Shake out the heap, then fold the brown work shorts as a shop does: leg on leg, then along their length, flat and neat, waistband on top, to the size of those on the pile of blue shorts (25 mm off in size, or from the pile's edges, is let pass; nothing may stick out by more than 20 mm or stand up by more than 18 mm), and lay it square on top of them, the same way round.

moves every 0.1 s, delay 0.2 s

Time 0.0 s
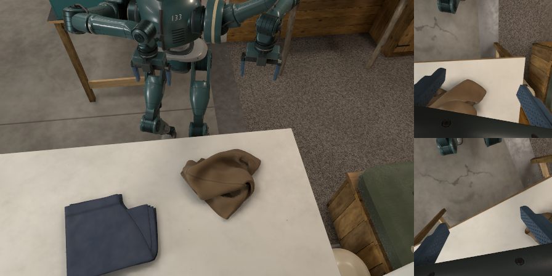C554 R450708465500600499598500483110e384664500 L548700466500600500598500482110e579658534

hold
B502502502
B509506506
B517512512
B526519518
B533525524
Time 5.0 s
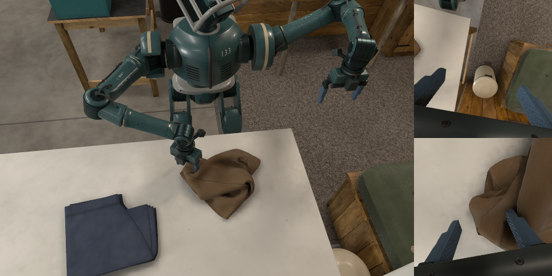C554 R481766406500600500588500452069e411690423 L614700437500600500599500511110e624658511

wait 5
R500501500500500500492
hold
hold
hold
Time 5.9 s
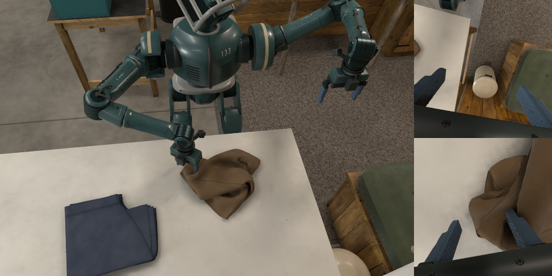C554 R481767406500600500588500452069e411690423 L614700437500600500599500511110e624658511

R499500500500500501491
hold
R500501500
R500501500500500500491
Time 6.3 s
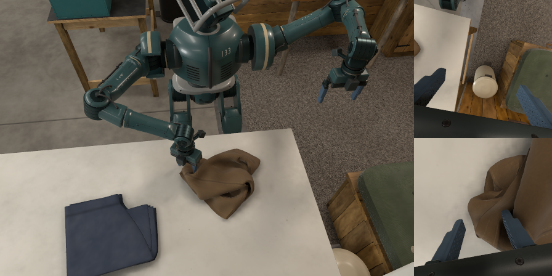C554 R481767406500600500588500452053e411690423 L614700437500600500599500511110e624658511

hold
hold
hold
R500500500501500500491
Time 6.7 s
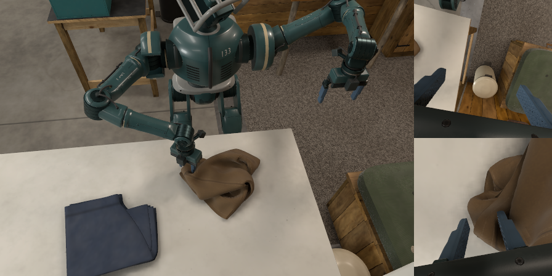C554 R481767406500600500588500452044e411690423 L614700437500600500599500511110e624658511

hold
R500501500500500500500
hold
R499500500500500500490
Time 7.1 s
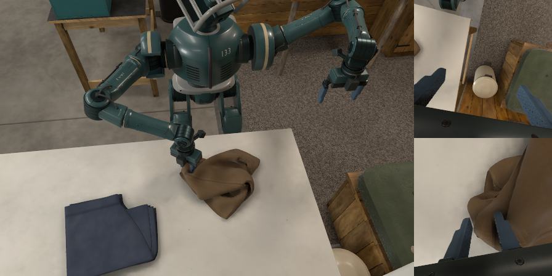C554 R481767406500600500588500452035e411690423 L614700437500600500599500511110e624658511

R499500500
hold
hold
R500500500500500500490
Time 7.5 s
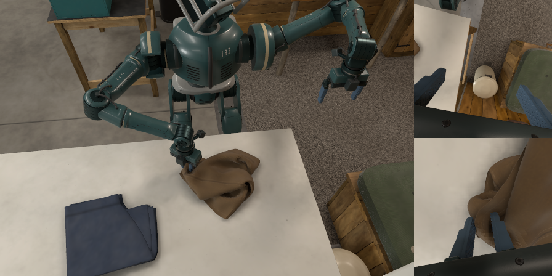C554 R481767406500600500588500452025e411690423 L614700437500600500599500511110e624658511

R500500500500500500490
hold
hold
R500500500500500501493
hold
